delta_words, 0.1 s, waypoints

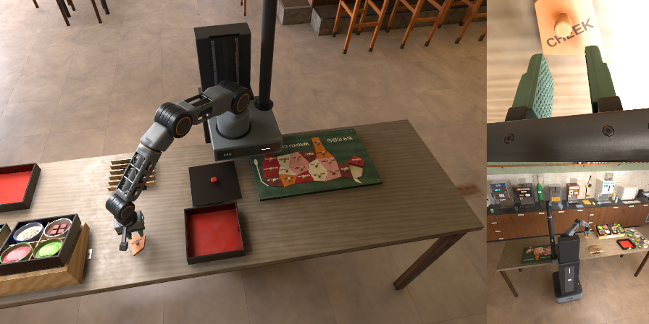R -413 1107 570, 0 100 0, -97 0 -25, 32. Base. Camera 1148, 0 77 64, 100 0 0

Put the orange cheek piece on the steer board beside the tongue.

R right 1 down 1 near 6 tipaway 0 B500500500
